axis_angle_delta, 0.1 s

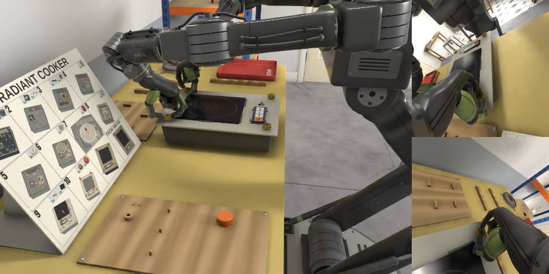R 499 -112 66, 0 -1 -100, 69 -72 1, 10, tips 17 29 106, 18 64 107, 6 45 63, -10 43 56, -22 42 51. L 506 100 67, 0 0 -100, 91 41 0, 11, tips 18 -29 106, 18 -65 108, 7 -45 63, -10 -42 56, -22 -42 51. Base. Camera 230 984 506, 16 -87 -47, -98 -18 0

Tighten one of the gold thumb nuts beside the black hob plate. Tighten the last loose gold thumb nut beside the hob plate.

right position: 0.1 -0.1 0.3; rotation: 0.00 0.03 1.00 18.3; gripper: 2.1; thumb: 0.0 -0.9 0.1; index: -0.1 0.7 0.0; middle: 0.0 0.0 0.5; ring: 0.0 -0.1 0.4; little: 0.0 -0.1 0.2
left position: 0.0 0.0 0.3; rotation: 0.00 0.01 1.00 17.9; gripper: 2.1; thumb: -0.1 0.8 0.1; index: -0.1 -0.7 -0.1; middle: 0.0 0.1 0.5; ring: 0.0 0.1 0.4; little: 0.1 0.1 0.3
base: 0.0 0.0 0.0
